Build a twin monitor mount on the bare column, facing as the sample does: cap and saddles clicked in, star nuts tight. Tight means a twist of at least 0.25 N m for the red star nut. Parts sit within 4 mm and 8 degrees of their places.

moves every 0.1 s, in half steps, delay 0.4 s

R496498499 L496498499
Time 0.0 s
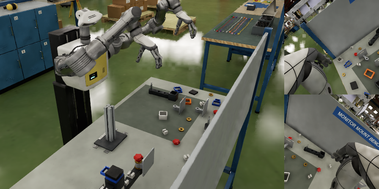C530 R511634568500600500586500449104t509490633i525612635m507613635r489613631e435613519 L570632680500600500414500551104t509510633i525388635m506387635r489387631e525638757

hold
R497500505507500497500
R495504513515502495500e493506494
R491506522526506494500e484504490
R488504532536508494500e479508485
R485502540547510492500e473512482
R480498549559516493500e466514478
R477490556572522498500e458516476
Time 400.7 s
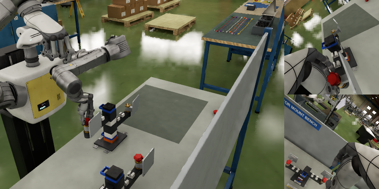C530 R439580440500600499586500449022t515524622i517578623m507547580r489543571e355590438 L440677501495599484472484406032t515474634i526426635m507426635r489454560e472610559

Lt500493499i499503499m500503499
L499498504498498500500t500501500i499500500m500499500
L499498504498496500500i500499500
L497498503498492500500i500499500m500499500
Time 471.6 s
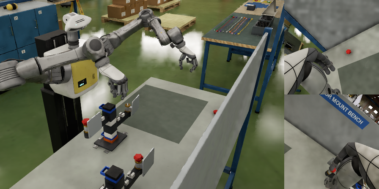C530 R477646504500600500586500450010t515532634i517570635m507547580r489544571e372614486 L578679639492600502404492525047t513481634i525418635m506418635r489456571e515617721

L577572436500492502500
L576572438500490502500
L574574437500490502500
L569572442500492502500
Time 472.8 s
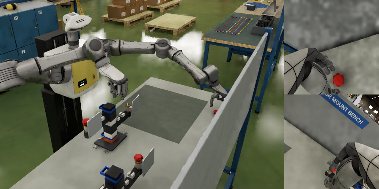C530 R477647504500600500586501450010t515532634i517570635m507547580r489544571e372614486 L620722604482598502402481510047t513481634i525418635m506418635r489456571e534649661

hold
hold
L497496503
hold
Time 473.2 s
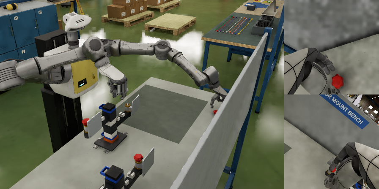C530 R477647504500600500586500450010t515532634i517570635m507547580r489544571e372614486 L620724604483598502402482510047t513481634i525418635m506418635r489456571e534650660

L497498503
hold
hold
L497512503
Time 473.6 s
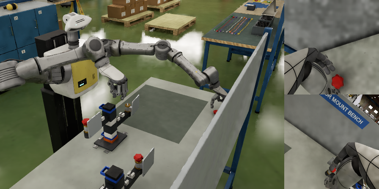C530 R477647504500600500586501450010t515532634i517570635m507547580r489544571e372614486 L621724604483598502402483510047t513481634i525418635m506418635r489456571e534650660

L497524503500498500500e495518485
L497526503e496516483
L496520501
L496514501
L497510503
hold
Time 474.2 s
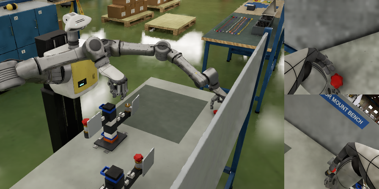C530 R477647504499600500586501450010t515532634i517570635m507547580r489544571e372614486 L621727604482598502402482509047t513481634i525418635m506418635r489456571e534652659

hold
hold
Li500499501
Lt500497501i500502501m501503501
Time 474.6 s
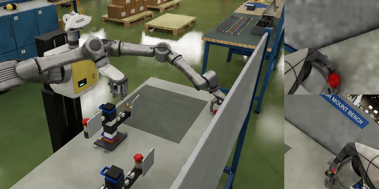C530 R477647504499600500586501450010t515532634i517570635m507547580r489544571e372614486 L621730604483598502402482509046t513481634i525418635m506418635r489456571e534654658

L496500501t501496500i500504500m501504500
Lt501496500i500505500m500504500
Lt501495500i500506500m500505500
Li500505500m500505500
Lt500501500i500502500m500505500
Lt500495499i500503499m500502499
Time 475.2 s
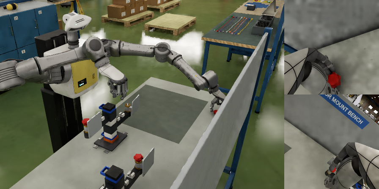C530 R477647504500600500586501450010t515532634i517570635m507547580r489544571e372614486 L621731604483598502402483509039t514478634i525422635m507422635r489456571e534654658

Lt501484497i499507498m500505498r500500498
Lt502474493i499511497m499508496r500500497
Lt502473492i499512497m499510496r500500497
Lt502474493i499513497m499511497r500500497
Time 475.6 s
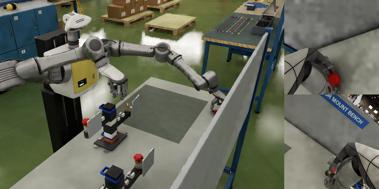C530 R477647504500600500586501450010t515532634i517570635m507547580r489544571e372614486 L621731604483598502402483509036t514478634i525425636m507425635r489456571e534654658

Lt502475493i498514497r500500497
Lt502476493m500512496r500500497
Lt502475493r500500497
Lt502475493r500499497
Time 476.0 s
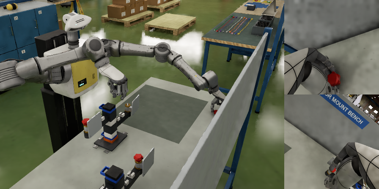C530 R477647504500600500586501450010t515532634i517570635m507547580r489544571e372614486 L620731604483598502402482509032t515474634i526425635m506426635r489456568e534654658

L487488501500504500500t502475493m500511496r500499497
L470472497500512500500t502475493r500499497
L448454492498520500500t502475493r500499498
L427442487498528500500t502475493
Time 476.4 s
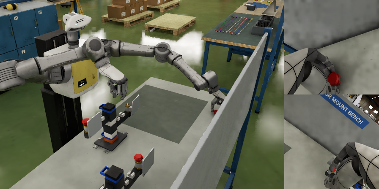C530 R477647504500600500586501450010t515532634i517570635m507547580r489544571e372614486 L621731604483598502402482509032t515474634i525425636m506426635r489456564e534654658

L411440484500534500500t502475493r500499499
L406442480500538500500t502475493e493444548
L406446480500540502500t502475493
L406448480500540502500t501475493
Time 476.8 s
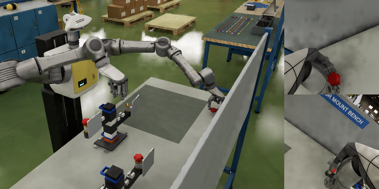C530 R477647504499600500586501450010t515532634i517570635m507547580r489544571e372614486 L610722602484599504404483523032t515474634i525425636m507426635r489454561e535643670

L406448480500538502500t501475493
L404450480500538502500t501475493
L404452480500540502500t501475493e489468520
L404454480500540502500t501475493e489468514
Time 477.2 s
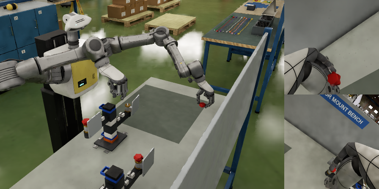C530 R477647504499600500586501450010t515532634i517570635m507547580r489544571e372614486 L590711597487599509414484549032t515474634i525425636m507426635r489454560e533632682

L404454480501540502500t501475493e489472510
L402456479501540502500t501475493e490474506
L402456479500540502500t501475493e491476504
L400460479500540502500t501475493e492478500
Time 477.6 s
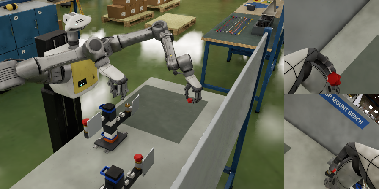C530 R477647504499600500586501450010t515532634i517570635m507547580r489544571e372614486 L572702594490599512430484569032t515474634i525425636m507426635r489454560e531626687

L400460479500540502500t501475493e493480494
L400462479500540502500t501475493e494480488
L400464479500540502500t501475493e493480484
L400468481501542502500t501475493e495482478
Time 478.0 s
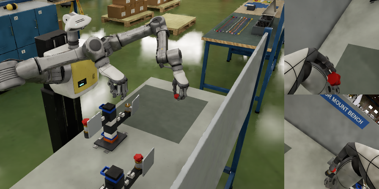C530 R477647504499600500586501450010t515532634i517570635m507547580r489544571e372614486 L549692588494599515457484589032t515474634i525425636m507426635r489454560e527619690

L400470481501542502500t501475493e498484475
L400472479500540502500t501475493e497484467
L398476478500542502500t501475493
L396482480500542502500t501475493
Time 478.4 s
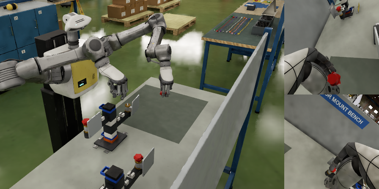C530 R477647504499600500586501450010t515532634i517570635m507547580r489544571e372614486 L530686584498599516481484597032t515474634i525425636m507426635r489454560e526615689

L398490478500542502500t501475493
L398500478500542502500t501475493
L404514482500538502500t501475493e501504441
L417532485500532502500t501475493e505512444
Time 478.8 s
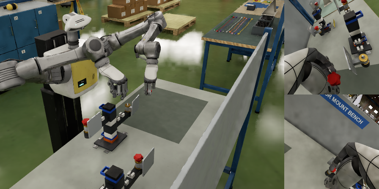C530 R477647504499600500586501450010t515532634i517570635m507547580r489544571e372614486 L509680580503599516512483598032t515474634i525425636m507426635r489454560e525611683

L441546490500524502500t501475493e507522452
L468550495500514502500t501475493
L486538499t501475493
L495518503t500475493
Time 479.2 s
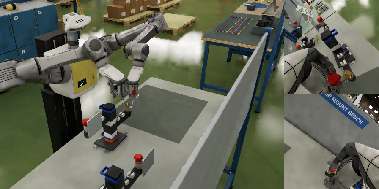C530 R477647504499600500586501450010t515532634i517570635m507547580r489544571e372614486 L488682575508599515540483590032t515474634i525425636m507426635r489454560e525610672

Lt500475493
Lt500475493
Lt500475493
Lt500475493
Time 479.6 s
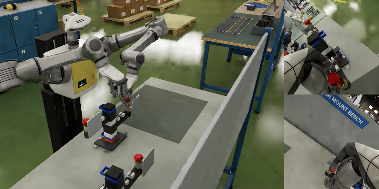C530 R477647504499600500586501450010t515532634i517570635m507547580r489544571e372614486 L482692574508599515548483586032t515474634i525425636m507426635r489454560e527615665

Lt500475493
L501498502t500475493
L501498502t500475493
Lt500475493
Lt500475493
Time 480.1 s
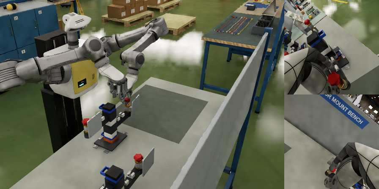C530 R477647504500600500586501450010t515532634i517570635m507547580r489544571e372614486 L482692574508599514548484586032t515474634i525425636m507426635r489454560e527615665

Lt500475493
Lt500476493
L503500505495500503500t500476493
L504502507492500506500t500475493
L504506507t500475493
L501508504t500475493
L498510501t500476493
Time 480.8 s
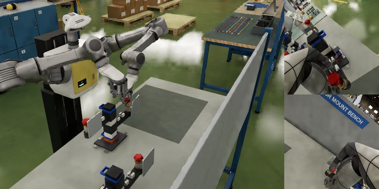C530 R477647504500600500586501450010t515532634i517570635m507547580r489544571e372614486 L482692574508599514548484586032t515474634i525425636m507426635r489454560e527615665

L498510501t500476493
L499510504t500475493
L499508504t500475493
L499504504t500476493
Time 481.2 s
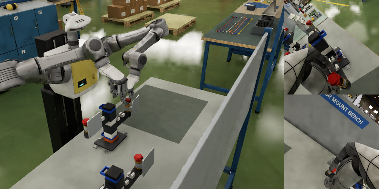C530 R477647504500600500586501450010t515532634i517570635m507547580r489544571e372614486 L483693574505599511549488587032t515474634i525425636m507426635r489454560e528618667

Lt500476493
Lt500476493
Lt500476493
L500498502500506500500t500474492i498515495
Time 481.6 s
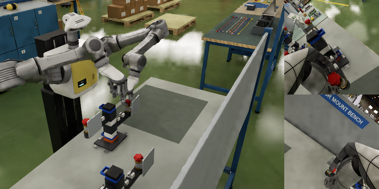C530 R477647504500600500586501450010t515532634i517570635m507547580r489544571e372614486 L483695574505599511549488587032t515474634i525425636m507426635r489454560e529619667

L500498502500536500500t500473492m500512496
L500498502500568500500t500473492
L498500501500588500500t500473492
L498500501500600500500t500473492
L497498503500604500500t500473492e502552431
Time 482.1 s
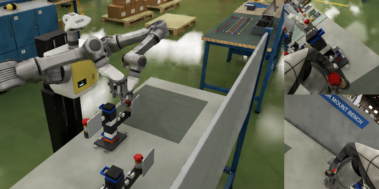C530 R477647504500600500586501450010t515532634i517570635m507547580r489544571e372614486 L483696574506599511553488584032t515474634i525425635m507426635r489454560e529620666

L497498503502606500500t500473492
L497498503502606500500t500474492i498516496e486534417
L497500503500606500500t500473492
L497500503500606498500t500473492e477520423
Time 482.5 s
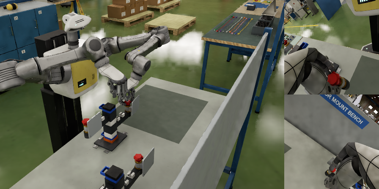C530 R477647504500600500586500450010t515532634i517570635m507547580r489544571e372614486 L483696574511599504594488532032t515474634i525425635m507426635r489454560e531631656

L497498503502604499500t500474492
L498498501502604499500t500474492e472500436
L498500501500606498500t499474492e464454444
L497498503500606498500t499474492e453410454
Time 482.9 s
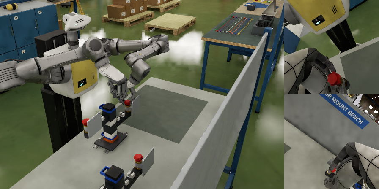C530 R477647504500600500586501450010t515532634i517570635m507547580r489544571e372614486 L482696574511599496593488465032t515474634i525425635m507426635r489454560e529636644

L498498501500604498500t499474492e453412464
L500498502500604498500t499474492e467446476
L500498502499602498500t499474492m499513495e478460489
L500498502499586498500t499475492
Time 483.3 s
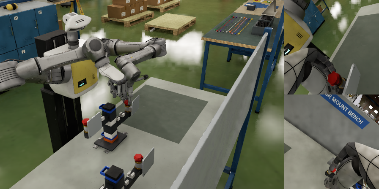C530 R477647504499600500586501450010t515532634i517570635m507547580r489544571e372614486 L482696574504599488531488406032t515473634i525425636m507426635r489454560e521628629

L498498501500564498500t499475492e498496500
L498498501500536500500t499475492
Lt499475492
Lt499475492
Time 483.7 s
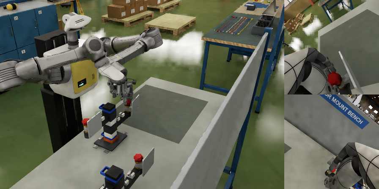C530 R477647504499600500586501450010t515532634i517570635m507547580r489544571e372614486 L482696574496599488458488410032t515473634i525425636m507425635r489454560e516619627

Lt499475492
Lt499481495i499513497m500510497
L500498502495500503500t499493499i500504499m500503499
L501500502492498508500t500501500i500499500m500499500
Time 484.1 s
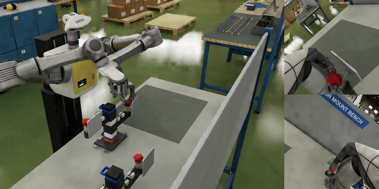C530 R477647504500600500586501450010t515532634i517570635m507547580r489544571e372614486 L482696574493599490439488422031t515473634i525425636m507425635r489454560e516619627

L501500502492496506500
L501500502497494503500t500501500i499500500
L500500502498482501500i500499500m500499500
L498498501496466501500t500502500i500497500m500497500
L497498503493444503500t499504500i500495500m500495500r500501503e501494506
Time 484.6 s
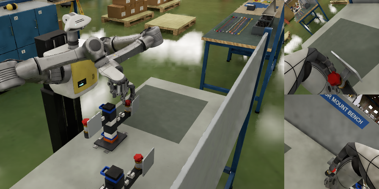C530 R477647504500600500586501450010t515532634i517570635m507547580r489544571e372614486 L482696574491599487440484422034t515474634i526423636m507424635r489454560e517619629

L497498505493424504500i500497500m500496500r500502506
L497498505491410502500r500503507
L495500505490402500500m500500499r500501506e507490522
L495500505492396500500m500501500r500500505
